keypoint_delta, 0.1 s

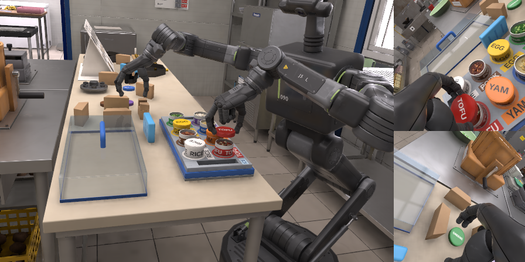R -197 341 1171, 1 100 0, -100 1 -6, 66, tips 15 6 124, 23 87 125, 7 87 125, -10 40 66, -22 39 60. L 107 347 899, 0 100 0, 99 0 14, 50, tips 16 -14 124, 24 -78 125, 7 -79 125, -10 -43 56, -22 -42 51. Base. Camera 457, 3 37 93, 100 -8 0

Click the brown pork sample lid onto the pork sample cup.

R466499545504501493495501508t500500500i500501500m500501500r500500500l500500500 L500500500486500498515500501t504459488i498521496m499521494r500500500l501501501 B500500500
